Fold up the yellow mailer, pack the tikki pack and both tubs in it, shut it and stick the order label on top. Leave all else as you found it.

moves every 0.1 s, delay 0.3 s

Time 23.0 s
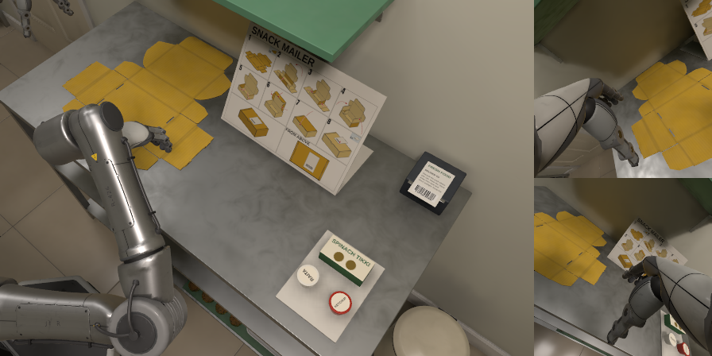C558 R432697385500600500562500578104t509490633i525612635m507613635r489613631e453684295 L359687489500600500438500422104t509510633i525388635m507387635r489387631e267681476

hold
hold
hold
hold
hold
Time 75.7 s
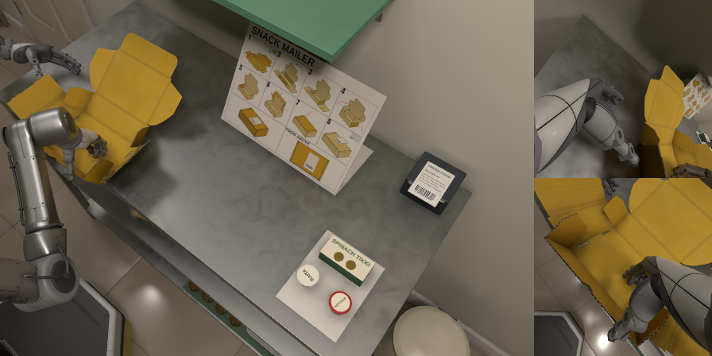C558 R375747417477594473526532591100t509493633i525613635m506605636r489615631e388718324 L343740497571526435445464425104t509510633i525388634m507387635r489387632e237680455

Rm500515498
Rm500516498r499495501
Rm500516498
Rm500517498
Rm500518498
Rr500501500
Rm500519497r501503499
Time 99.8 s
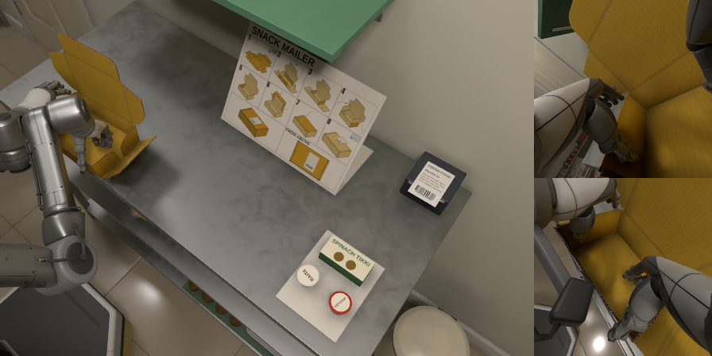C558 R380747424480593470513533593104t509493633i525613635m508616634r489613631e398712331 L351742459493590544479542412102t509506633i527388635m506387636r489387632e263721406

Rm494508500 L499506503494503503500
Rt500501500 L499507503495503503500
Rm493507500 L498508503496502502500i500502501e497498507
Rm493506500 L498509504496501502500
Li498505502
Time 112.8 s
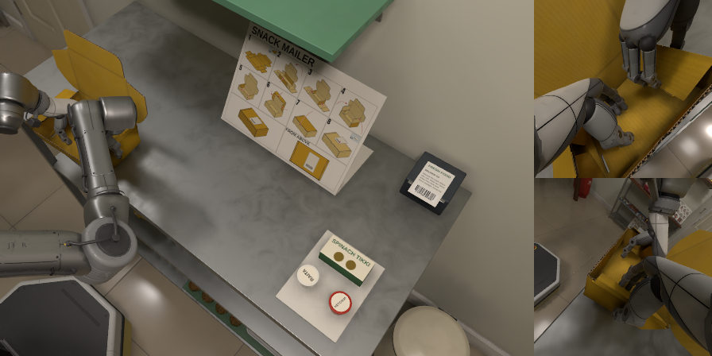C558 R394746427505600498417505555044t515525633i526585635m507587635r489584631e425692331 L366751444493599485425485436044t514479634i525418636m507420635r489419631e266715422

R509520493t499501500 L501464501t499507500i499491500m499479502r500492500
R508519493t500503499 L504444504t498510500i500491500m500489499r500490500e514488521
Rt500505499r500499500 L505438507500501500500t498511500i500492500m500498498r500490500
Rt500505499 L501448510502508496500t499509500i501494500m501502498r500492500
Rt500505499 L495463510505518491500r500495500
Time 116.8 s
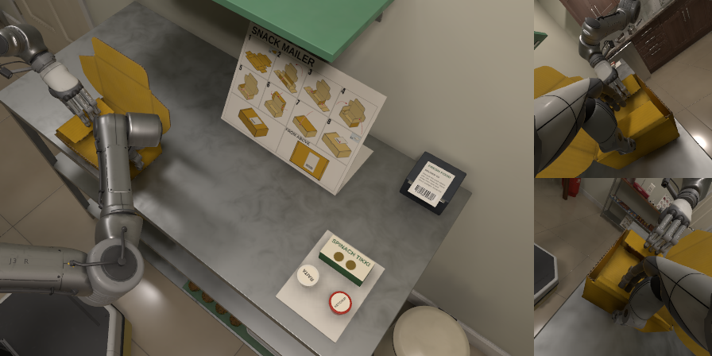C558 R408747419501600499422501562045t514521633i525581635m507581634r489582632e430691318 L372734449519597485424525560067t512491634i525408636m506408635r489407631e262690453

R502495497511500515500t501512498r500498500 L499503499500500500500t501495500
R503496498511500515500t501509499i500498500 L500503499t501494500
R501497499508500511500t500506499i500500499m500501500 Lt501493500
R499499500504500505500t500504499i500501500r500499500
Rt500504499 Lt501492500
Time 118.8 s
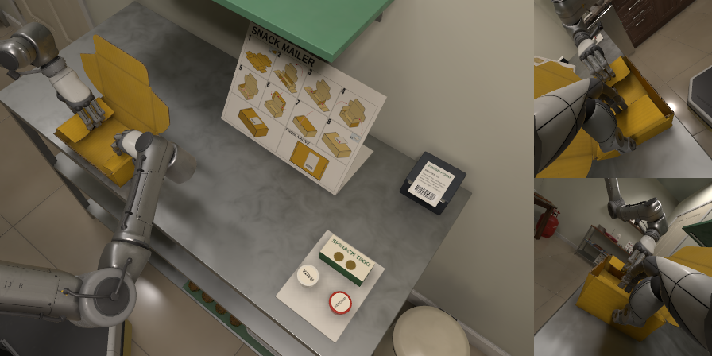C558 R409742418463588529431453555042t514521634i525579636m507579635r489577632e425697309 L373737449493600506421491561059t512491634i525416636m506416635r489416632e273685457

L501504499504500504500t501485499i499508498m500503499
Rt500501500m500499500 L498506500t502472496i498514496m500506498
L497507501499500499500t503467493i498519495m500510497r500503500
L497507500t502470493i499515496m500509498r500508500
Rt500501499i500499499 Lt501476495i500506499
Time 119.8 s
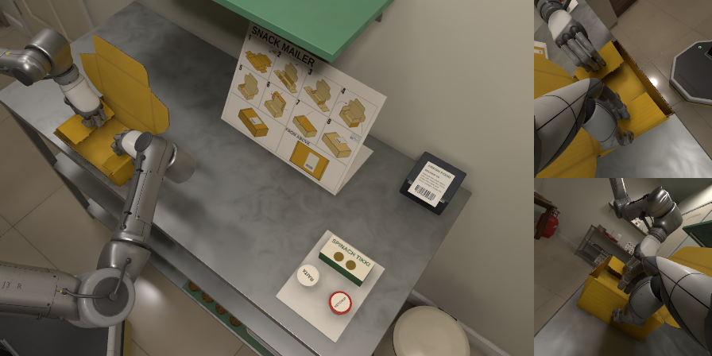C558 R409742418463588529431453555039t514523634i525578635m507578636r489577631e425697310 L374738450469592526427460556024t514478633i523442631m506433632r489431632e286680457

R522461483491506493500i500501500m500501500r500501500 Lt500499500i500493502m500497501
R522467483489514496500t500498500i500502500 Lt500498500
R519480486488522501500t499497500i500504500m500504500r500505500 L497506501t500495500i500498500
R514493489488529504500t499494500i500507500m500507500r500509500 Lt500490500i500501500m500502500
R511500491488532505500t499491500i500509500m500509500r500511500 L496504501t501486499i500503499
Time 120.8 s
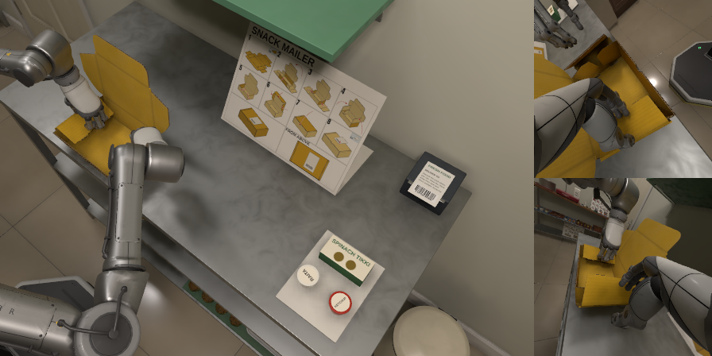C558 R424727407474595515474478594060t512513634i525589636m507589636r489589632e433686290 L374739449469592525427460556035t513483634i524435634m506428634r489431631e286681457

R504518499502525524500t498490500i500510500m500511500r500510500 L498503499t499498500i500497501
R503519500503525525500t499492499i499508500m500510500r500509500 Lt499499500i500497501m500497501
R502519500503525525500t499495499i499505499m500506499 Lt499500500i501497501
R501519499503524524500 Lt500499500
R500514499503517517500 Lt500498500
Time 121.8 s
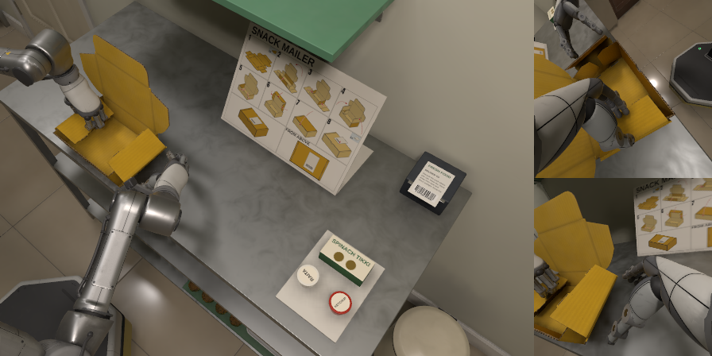C558 R429739405440564548563500578104t509490633i524612635m507613635r489613632e408707280 L374738449470592524427461557038t513483634i525431635m506427635r489431631e285681457

Lt500494499m500501500
Lt500495499
Lt500495499
Lt500495500
Lt500495500
Lt500495500m500499500
Lt500495500
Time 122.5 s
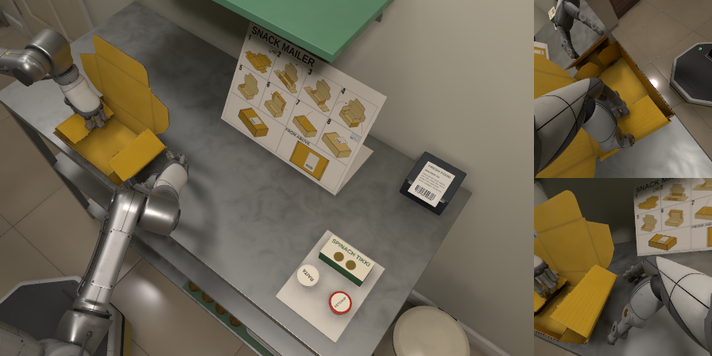C558 R429739406440564548563500578104t509490633i524612635m507613635r489613632e407707280 L374738449470592524427462556037t513483634i525431635m506428635r489431631e285681457

Rt499495498i500508497m500504499r500502499 Lt500495500
Rt498485493i500518490m500512493r500509495 Lt500495500
Rt497477487i500524483m500518488r500515491 Lt500495499
Rt498477484i500521482m500523482r500522484 Lt500495499
Ri500513486m500515487r500519484 Lt500495499
Ri501507491m500509491r500511489 Lt500495500
Rm500505495r500507493 Lt500495500
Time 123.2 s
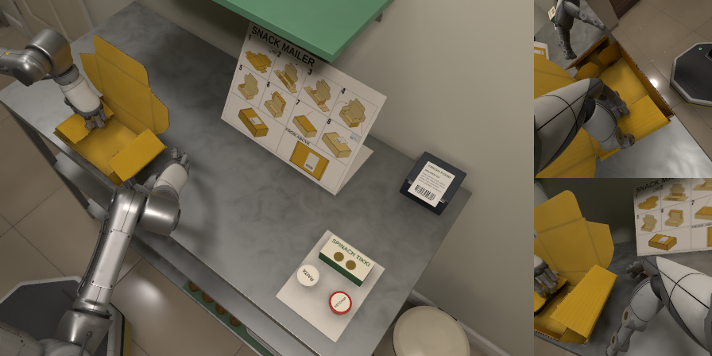C558 R429739406440564548563500578104t507472625i524633624m507628626r489625625e407707280 L374738449470592524427461556038t513483634i525431635m506427635r489431631e285681457

Rt500499499r500504496 Lt500495500
Ri500500501 Lt500495500
Rt500503503i500495506m500498502r500501500 Lt500495500
Rt501512510i500486514m500490510r500495506 Lt500495500
Rt502521514i500478518m500480517r500484515 Lt500495499
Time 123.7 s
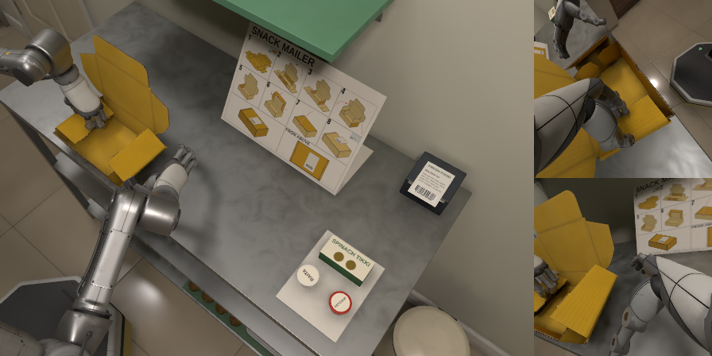C558 R429739406440564548563500578104t506461615i525642611m507642612r489642609e407707280 L374738449470592524427461556038t513483634i525431635m506427635r489431631e285681457

Rt502523513i500476516m500479517r500475519 Lt500495499
Rt502516508m500486510r500481514 Lt500495499
Rt501508504i500491504m500488506r500491506 Lt500495500
Rt500504502r500493503 Lt500495500
Lt500495500
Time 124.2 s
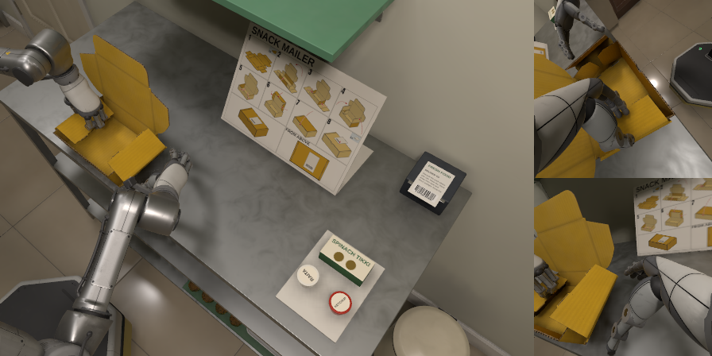C558 R429739406440564548563500578104t508483630i525618632m507622631r489623626e407707280 L374738449470592524427461556038t513483634i525431635m506427635r489431631e285681457

Rr500496502 L497502500498501498500t500495500
L497500501494503493500t500495500i500497500m500498500r500497500
L497499501491504489500i500492501m500495501r500491500
L496498503490503488500t501496500i500488501m500493501r500490500
L496499503489504488500t501494500m500496500r500492500
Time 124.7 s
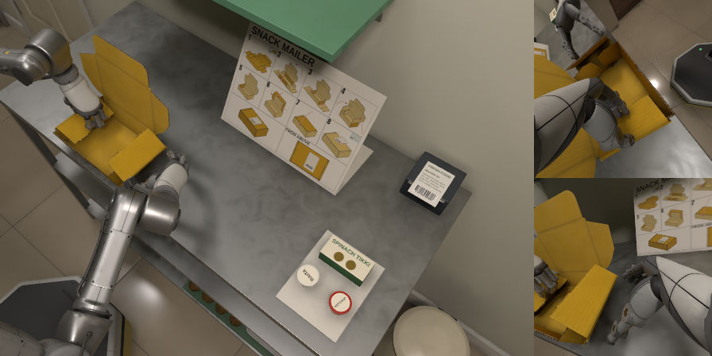C558 R429739406440564548563500578104t509490633i525612635m507612635r489614631e407707280 L374738449472593523427464558038t513483634i525432635m506427635r489431631e285681457

R499500501 L497500500488508487500t500498500i500492500m500495500r500492500
L497500498488512488500t501495500i500498500m500498500r500496500
L496501498487514489500t500498500i500496500m500495500r500495500
L496501498488515490500t501497500i500498500m500497500r500498500
L496503496492515494500t500501500i500495500m500495500r500495500
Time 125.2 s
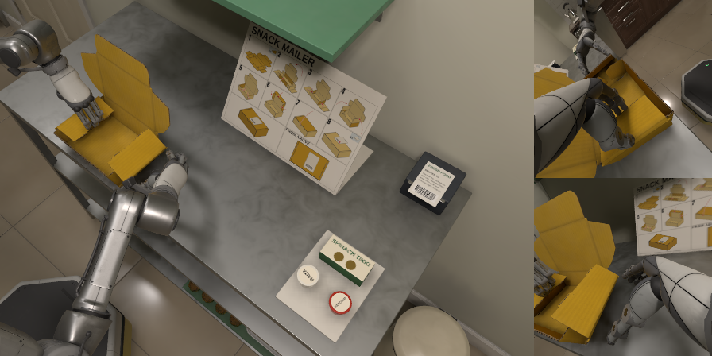C558 R429739406440564548563500578104t509490633i525612635m507612635r489613632e407707281 L373736449491599509427487568048t513484634i525419636m506420635r489419632e275683458

L497504495496515497500t500498500i500498500m500498500r500498500
L497504494497515499500t500501500i500496500m500496500r500496500
R500500501500499502500 L497504494497514500500t500499500i500498500m500498500r500498500
R501502506502497508500 L496504494498514500500t500501500i500495500m500495500r500495500
R502504511503496513500 L495504494498515499500t500498500i500498500m500498500r500498500
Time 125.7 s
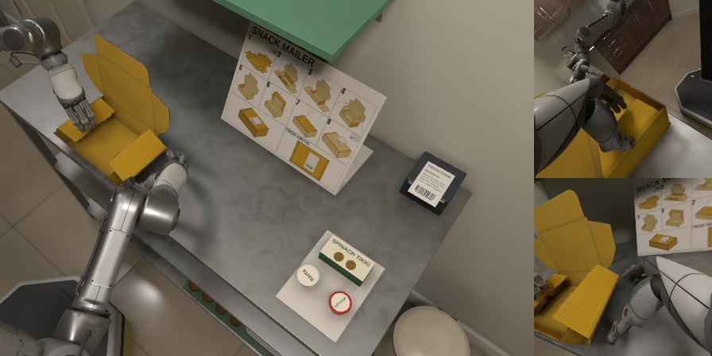C558 R428739406440564548563500578104t509490633i525612635m507612635r489613632e407707281 L372734447504600497449505586058t512487634i525413635m506413635r489413632e274682459

R502504513503495515500 L495503494498516499500t500500501i500495500m500495500r500495500
R502503514503495516500 L495503494498517500500t500498501i500498500m500498500r500498500
R502503513503495516500 L494501495498517500500t500502500i500495500m500495500r500495500
R501504514504494515500 L492501495498517500500t500501500i500498500m500498500r500498500
R499504515504495514500 L491501495498516500500t499504500i500495500m500495500r500495500
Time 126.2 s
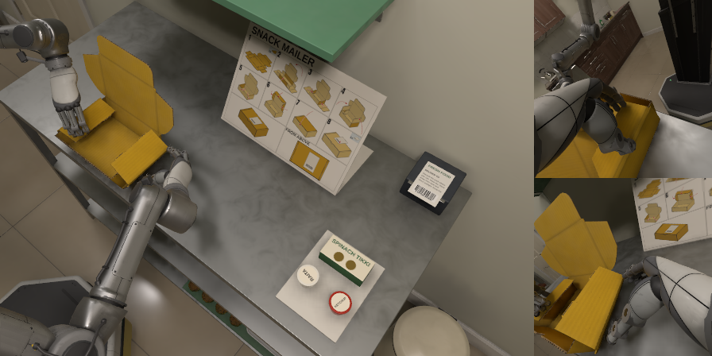C558 R429740410428552546557507582104t509490633i525613635m507612635r489613632e413705286 L370735444502600495471505596067t512491634i525409636m506409635r489408632e280680459

R496503515503496512500 L492500496499516500500t500501500i500498500m500498500r500498500
R491502514503497506500 L491500497499517500500t499503500i500495500m500495500r500495500
R487500514 L491501497500517500500i500497500m500497500r500497500
R484496513499500500500 L491501497503516500500t499505500i500494500m500494500r500494500
R484493512498501501500 L492503497506514499500t499507500i500493500m500493500r500493500
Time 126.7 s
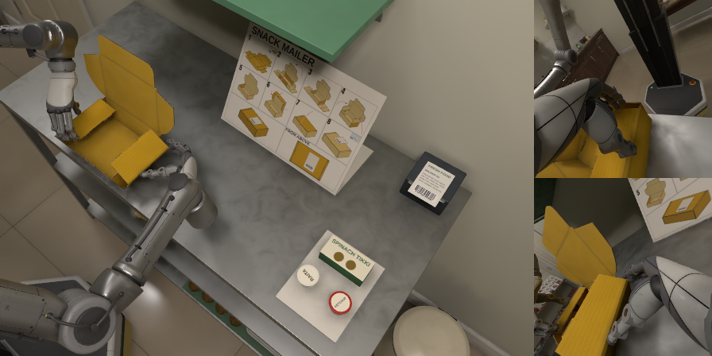C558 R428742419412525541545516588104t509489633i525612635m507612635r489613632e415706302 L366735442500600494505506600079t511498634i525402636m506403635r489402632e285677460

R483492512 L495505497509509498500t499508500i500493500m500493500r500493500
R484493511t500502501 L497506496512503497500t499506499
R487496509i500498501 L498507497513501496500
R490498506t501505501i500496501m500498500r500497500 L498507498511500496500t500497501i500502500m500502500r500499500
R493499502t500507503i500494502r500494500 L500503499506500497500t500494502i500501500m500501500
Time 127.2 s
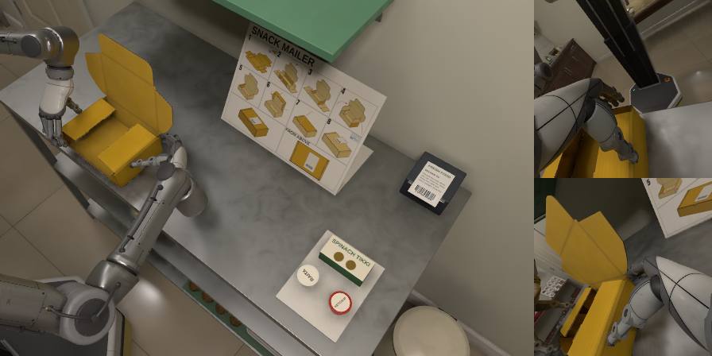C558 R420740426412524541545517588104t508488632i525614634m507612635r489613632e413707306 L363737442502600505527494596100t509508633i525392636m506393636r489392632e287676460

R495499499500501499500t500515504i500491502m500496501r500493500 L501500500503501499500t501485503i500505501m500503500r500501500
R496500498t500524505i500487503m500494501 L502500501t501475503i499510502m500505500r500502500
R496499498501499500500t501532505i499483503m500492501 L502500501t501464502i499516502m500509500r500504501
R495498498t501536504i499482503m500493500 L502500500500501499500t501464501i499515501m500508500
R495499499501500499500t500533503 L502501500t501466500m500508500
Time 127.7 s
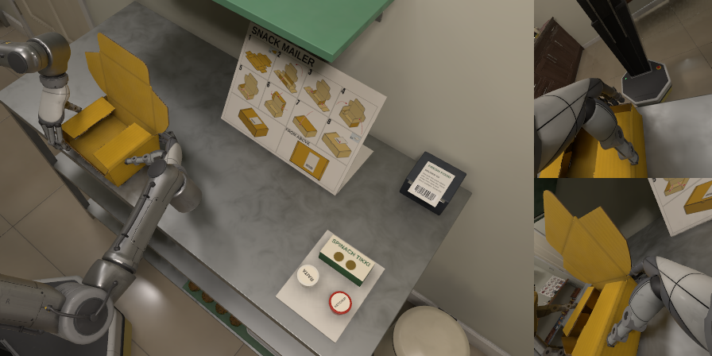C558 R418739427412524541545517587104t508487632i525610635m507610635r489608632e412708306 L362739443506598520526479594098t509508634i525394636m506394635r489390632e284677460

Rt501533502i499481501m500492500r500497500 L502503500499501500500t501468499r500506501
Rt500530501 L501505499t501470499i499507500m499508500
Rt500529501i500484501r500497500 L501506499497501501500t501470498i500507499
Rt500527501r500498500 L501507498496501501500t501470498i500508499r500505501
Rt500525501i500487501 Lt501470497m500508499
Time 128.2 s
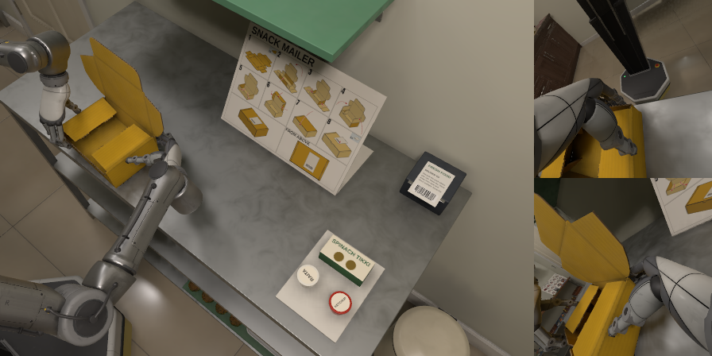C558 R417739426411524539544516589090t510499635i524604637m507605636r489605632e412708306 L363738444507597522525477594078t511497635i524407638m507398636r489390632e284676460

Rt500523501i500488501m500496500 Lt501469497i499508499m500509499
Rt500522501 L501507499t501469498
Rt500521501i500490501r500498500 Lt501471498i499506499r499503501
Rt500520501 Lt501475499i500505500
Rt500519502i500491501m500497500 Lt501480500i500502500m499507500r499502500
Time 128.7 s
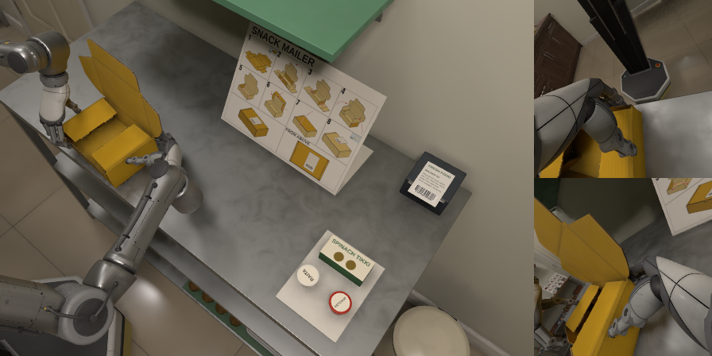C558 R417739425411524538543516589089t510498635i524602636m507603636r489602631e412707306 L363739444507597522525477594077t511498634i525409637m507400635r489391632e284676460

Rt500517502i500492501r500498500 Lt501484500i500499500m499505500r499501500
Rt500516501i500493500m500498500 Lt501488500i500497499m500504500
Rt500515501i500494500 Lt500491500i500496499
Rt500515501r500498500 Lt500492500m500503500
Rt500513502 Lt500494501i500497500m499502500
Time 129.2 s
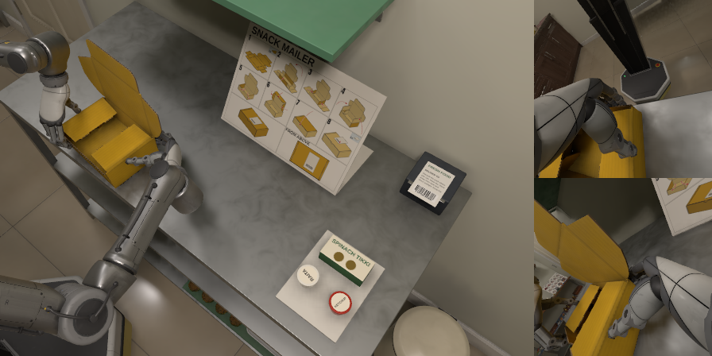C558 R417739425411524539543516589090t510496634i524602636m507603636r489601631e412708306 L363739444507597522525477594078t511499634i525409636m507400635r489391631e284676460

Rt500511501i500496500m500499499 Lt501493501m499503500r499500500
Rt500508501i500498500m500500499 Lt501494501
Rt500507501i500499500m500501500
Rt500506501i500499500
Lr501500500
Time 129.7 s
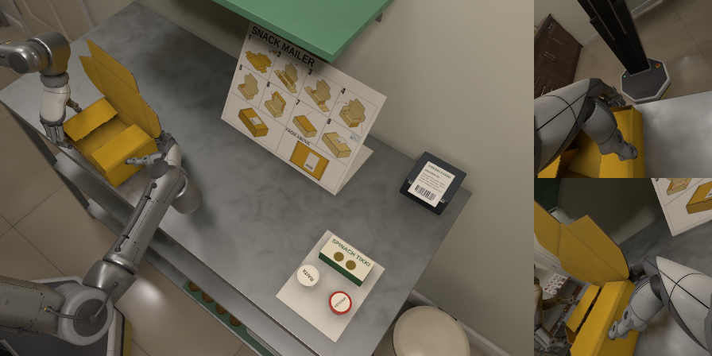C558 R417739426411524539543516589091t509495633i524601636m507602635r489600631e412708306 L363739444507597522525477594083t510501633i525404636m507401635r488391631e284677460

Lt501492501
R496500502500501500500t500505501i500499500
hold
Ri501500500 L501504499
L502500498
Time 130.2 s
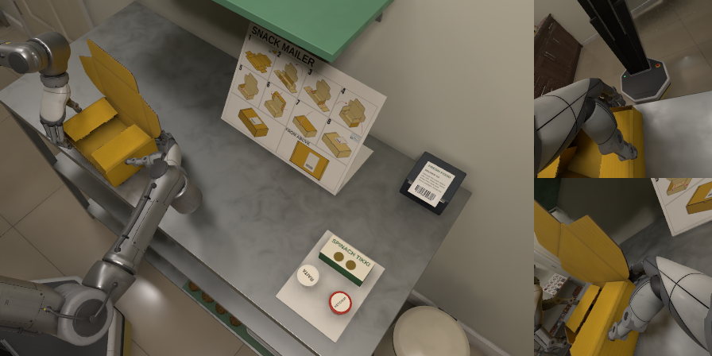C558 R417739426411524539543516589093t509494633i524602635m507603635r489600631e412708306 L363739444507597522525477594083t510502633i525404636m507401635r489391631e284677460

Rt501505501 L503496498
Ri500503500m500502500r500506500 L505495496t501491501
L505496494t501491501
Rt501504501 L504498494
Rt501504501 L502501496t500495500
Rt501504501 L500504498
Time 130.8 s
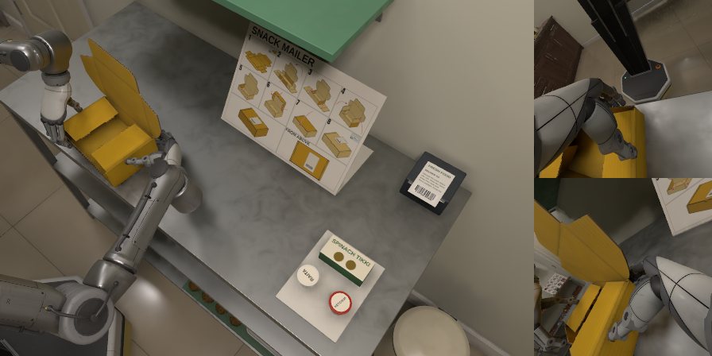C558 R417739426411524539543516589094t509493633i525603635m507603635r489601631e412708306 L364738444506598521526479594082t510501633i525404636m507401635r489391631e285676460

Rt501504500 L499507500t500502500i500497500m500498500r500509500
Ri500498500 L498509500t500502500
L498509500t500503500
L498506501r499504500
Rt500501501i500498501 Lr499503500
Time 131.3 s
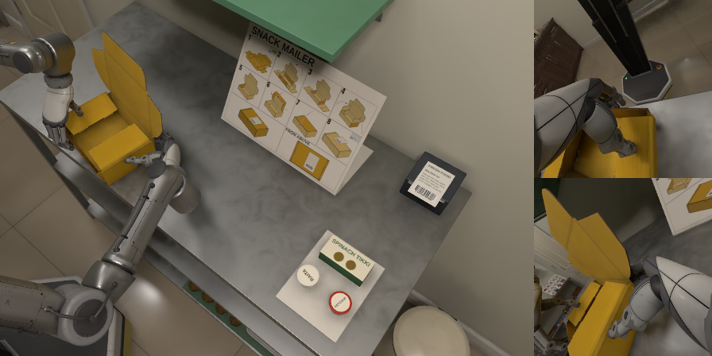C558 R417739426411524540544516588093t510497634i525606635m507605635r489606631e411708306 L365739442506598520526479594076t511496634i525403636m506403635r489393631e287677460

Lt500499500r499503500
Rt500500501 L499500500
R498499499499502501500 Lt500498501
R497499500497509505500t500499500 Lt500497501
R496499500496516508500
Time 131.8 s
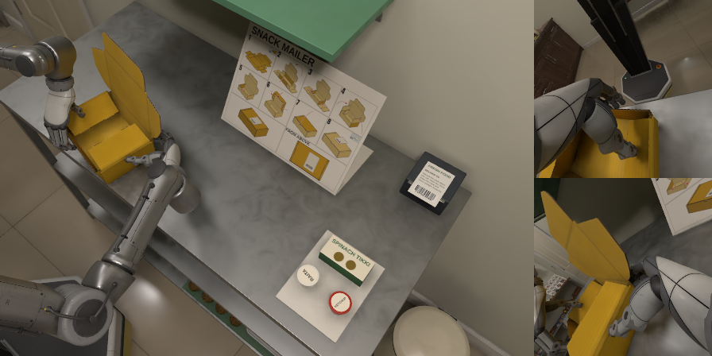C558 R417739426412524540544516588090t510499634i525605635m507605635r489606631e411708306 L365741442506598520527480594082t510499634i525401636m506401635r489400631e287678459

R494498501495517507500 Lt501497500
R492498502496516504500t500500499
R490499502499516499500i500501499 Lt500498500
R490500502502516496500 Lr500499500
R493500501504511496500i500501500 Lt500501500
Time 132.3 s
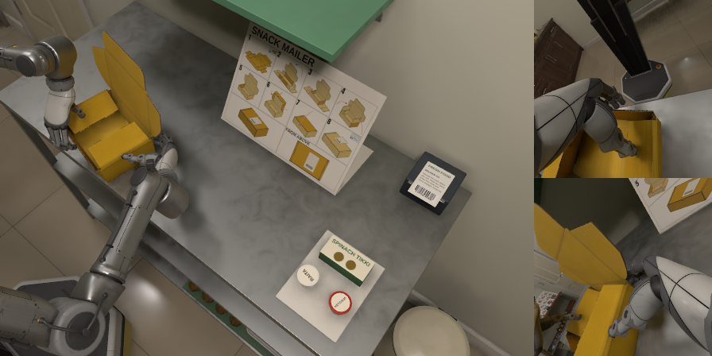C558 R416739427418520554557525578091t510498634i525604636m507605635r489606631e407711299 L365741442506598519527480594080t511497634i525401636m506401635r488401631e287678459

R495501500505506496500
R497502499505503496500
R498502499503501498500
Rt500499501
hold
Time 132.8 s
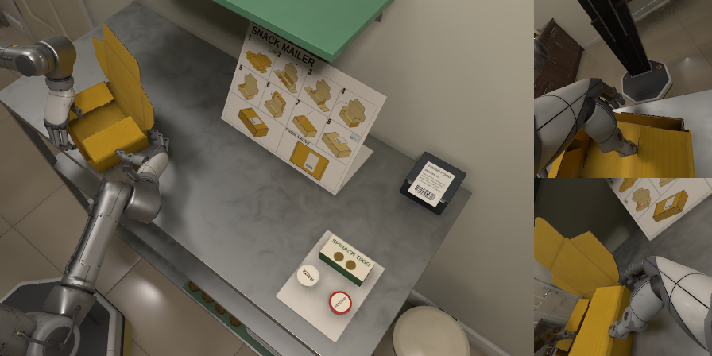C558 R413739429432521570573521565091t510498633i525605635m507605635r489606631e394717295 L365741442506598519526480594079t511496634i525401636m506401635r488401631e287678459

hold
hold
hold
R508497488t500497500i500502500m500503500r500503500 L498478499500499500500t500502500i500498500m500498501r500498500
R518496478499499500500t499494499i500503500m500507500r500507500 L497459499500496500500t499506500i500494500m500495501r500494500
